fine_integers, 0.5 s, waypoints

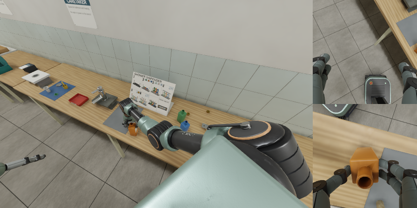R 604 -169 930, 0 0 -100, 69 73 0, 46, tips 0 -32 146, 12 31 147, -12 31 147. L 501 302 1206, 42 -6 -91, -2 -100 5, 126, tips 0 75 145, 12 -74 147, -12 -74 147. Base. Head -35 47. Camera 120 -45 1677, 55 -39 -73, -58 -82 0
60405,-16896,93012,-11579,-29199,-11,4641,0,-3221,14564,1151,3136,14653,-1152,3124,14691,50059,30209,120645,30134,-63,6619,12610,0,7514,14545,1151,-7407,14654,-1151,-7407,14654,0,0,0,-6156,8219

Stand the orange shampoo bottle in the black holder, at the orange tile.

60428,-16907,96901,-11452,-29245,-8,2968,0,-1480,14090,1152,1851,14365,-1152,1684,14353,49993,30191,120674,30143,-66,6622,12610,0,7516,14543,1151,-7410,14652,-1152,-7410,14652,-76,-70,0,-6125,8199
